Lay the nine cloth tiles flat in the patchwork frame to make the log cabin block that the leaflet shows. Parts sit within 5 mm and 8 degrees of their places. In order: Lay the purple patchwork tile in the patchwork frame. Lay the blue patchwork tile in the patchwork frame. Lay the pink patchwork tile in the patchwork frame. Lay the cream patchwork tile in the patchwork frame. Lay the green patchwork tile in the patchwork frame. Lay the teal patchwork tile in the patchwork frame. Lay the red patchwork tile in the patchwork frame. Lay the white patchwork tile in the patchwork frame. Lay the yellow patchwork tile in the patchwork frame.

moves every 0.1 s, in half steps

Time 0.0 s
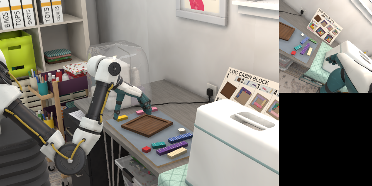C520 R484632571500600500591500541096t515488623i521606624m504606625r487607622l472604602e438643515

R497502501
Rm500498500
Ri498500500m500481499r500489501l500498501
R499500502i496500500m500456485r500458494l502476507
Ri495500500m502444462r502436467l506446496
Rm502458456r503448447l507438468
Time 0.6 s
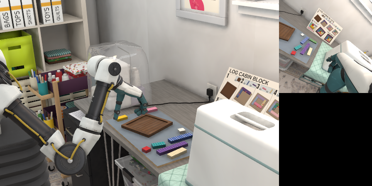C520 R484632571500600500591500541076t515488623i517605624m505553600r488551604l476564606e438643515

Ri498500500m502481468r502475456l504461454
Rl502488462
Rm500499493
Rm500500495r500501495l501501494
Rl500500498 B502501503
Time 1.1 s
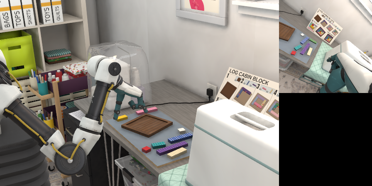C520 R484632571500600500591500541072t515488623i516605624m506543576r490539570l479539561e438643515

B507502512
B513504523
B520507534
B527509544
B532511554
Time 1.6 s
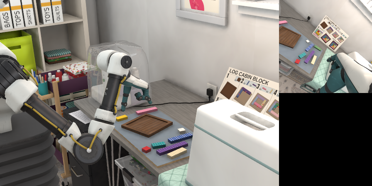C520 R490631594500600500586500551072t515488623i516605624m506544574r490540566l478539560e449643529

B536514562
B540515568
B543516574
B544517578
B545518578
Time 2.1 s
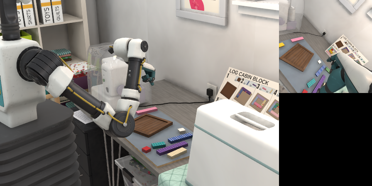C520 R494632647500600500569500573072t515488623i516605624m506544574r490540566l478539560e471643572

B545517577
B544517575
B540516569
B538514565
B533512557
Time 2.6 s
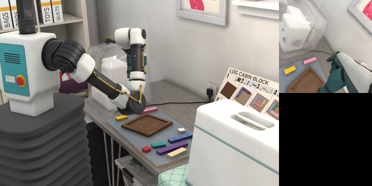C520 R484632699500600500547500588072t515488623i516605624m506544574r490540566l478539560e481643622

B528510549
B523508540
B517506529
B510503517
hold
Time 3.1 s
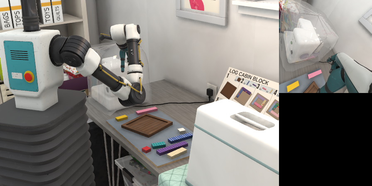C520 R475631719500600500537500593072t515488623i516605624m506544574r490540566l478539560e482643646

hold
hold
hold
hold
R500496500
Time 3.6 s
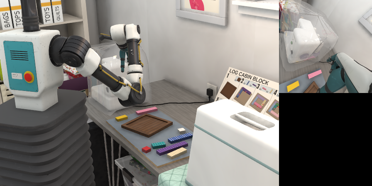C520 R475631718500600500537500593072t515488623i516605624m506544574r490540566l478539560e482643646

R502484499e498482501
R503468501e497464497
R503454501e494450496
R500448500e494446500
R500448500e495446504
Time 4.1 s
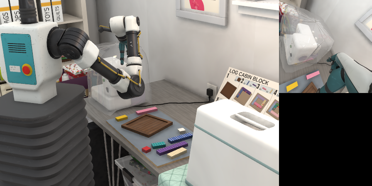C520 R475620718500600500537500593072t515488623i516605624m506544574r490540566l478539560e481634646

R501454502e496450501
R503458501e496452499
R503460501e497454497
R501460502e497454497
R501462502e496456495
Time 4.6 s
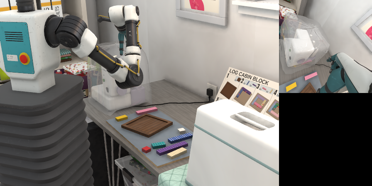C520 R475609718500600500537500593072t515488623i516605624m506544574r490540566l478539560e480622646

R501458502e497452499
R503460501e497452497
R502466499e498456494
R502476499e497464491
hold
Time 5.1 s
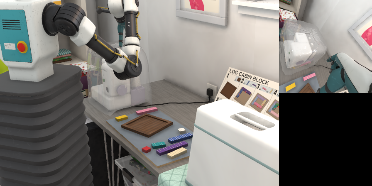C520 R475600718500600500537500593072t515488623i516605624m506544574r490540566l478539560e479611645

hold
hold
hold
hold
hold
E494502
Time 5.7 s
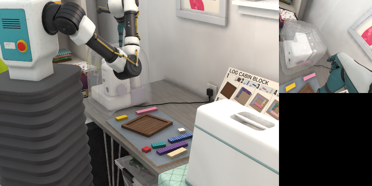C520 R475600718500600500537500593072t515488623i516605624m506544574r490540566l478539560e479611644

E474507
E442515
E408524
E381531
E365536
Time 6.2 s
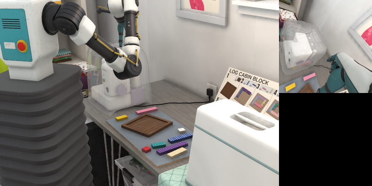C520 R475600718500600500537500593072t515488623i516605624m506544574r490540566l478539560e479611644

E363536
E375533
E400526
E434517
hold
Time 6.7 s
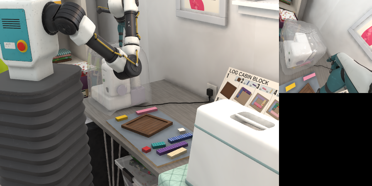C520 R475600718500600500537500593072t515488623i516605624m506544574r490540566l478539560e479611644

R501502502
hold
hold
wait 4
R500502502502500502500
R495504505503500505500
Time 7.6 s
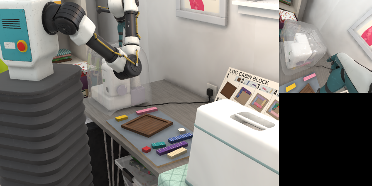C520 R475600719499600501537500593072t515488623i516605624m506544574r490540566l478539560e479611644

R490504506505500507500
R484506509506500510500
R479506510509500514500
R475506513510498519500
R470504514511498523500
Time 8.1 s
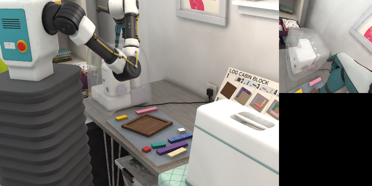C520 R469600721488599508536497593072t515488623i516605624m506544574r490540566l478539560e478612643

R464502515513500525500
R458500515514502530500
R454496514515502536500
R452492514515502542500
R448488511516502547500
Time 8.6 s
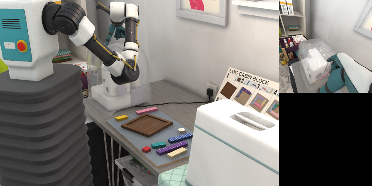C520 R456598725460589520539497592072t515488623i516605624m506544574r490540566l478539560e476615640

R447484509516502551500
R445476506514504556500
R448470505513504564500
R451462501509506572500
R457454499508506577500
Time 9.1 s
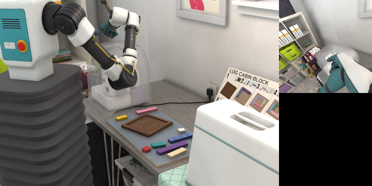C520 R441589726422554530541509591072t515488623i516605624m506544574r490540566l478539560e474619635

R466448497504506583500
R479442493501506588500
R493436492497506596500
R510434492494506601500
R528436492489506606500
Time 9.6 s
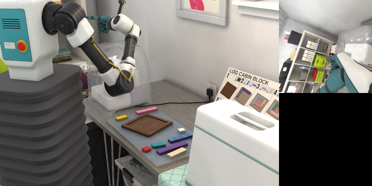C520 R438570724408482536527539588072t515488623i516605624m506544574r490540566l478539560e471623627

R549442492486506610500
R569448493483504615500
R587460495482502619500
R603478496480500618500
R619498498479500624500
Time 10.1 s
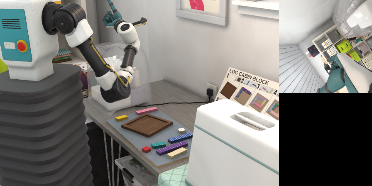C520 R460556723463420546477556579072t515488623i516605624m506544574r490540566l478539560e467626619

R631522500478498628500
R635546501478498630500
R637572499477498632500
R636600497479500635500
R626628493481502635500
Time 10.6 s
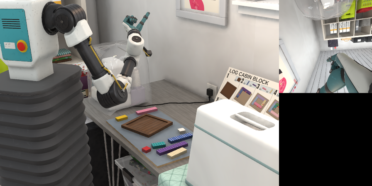C520 R497573723551440562430514571072t515488623i516605624m506544574r490540566l478539560e464627609

R613652488480506639500
R595668480481510635500
R576680472480514629500
R557682463479516614500
R544674456474518599500
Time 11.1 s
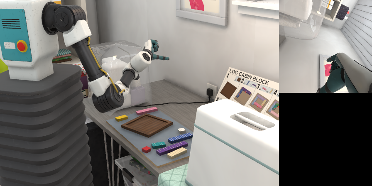C520 R518618716576528558456458579072t515488623i516605624m506544574r490540566l478539560e461627599

R535656450469516575500
R532638448464512553500
R530620445460506534500
R531602443458498522500
R529592441458492515500
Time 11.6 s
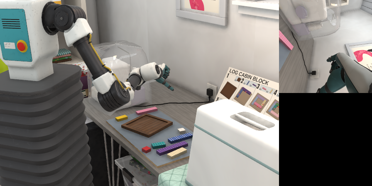C520 R524649702562568539475470592072t515488623i516605624m506544574r490540566l478539560e468622590

R525580440459488511500
R518574438459486511500
R512568437461484512500
R507558438464482513500
R504550437466480513500
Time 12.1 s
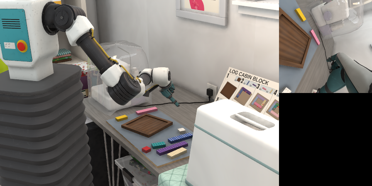C520 R528667686551583520465499594072t515488623i516605624m506544574r490540566l478539560e478613584

R499542438468478515500
R496536442472478516500
R492528443474478517500
R489520446478478518500
R489514448480476518500
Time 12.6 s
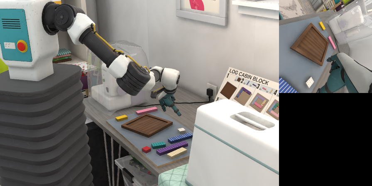C520 R525675669536593507445515582072t515488623i516605624m506544574r490540566l478539560e487603581

R486510450482476517500
R485504456484478517500
R484500460486480517500
R485496464488480518500
R485494468490482516500
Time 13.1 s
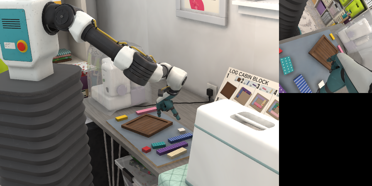C520 R521675657521598501428515568072t515488623i516605624m506544574r490540566l478539560e494594580

R484490472493482515500
R485488474495484515500
R486488479497486516500
R486488481497486514500
R487488485497488512500
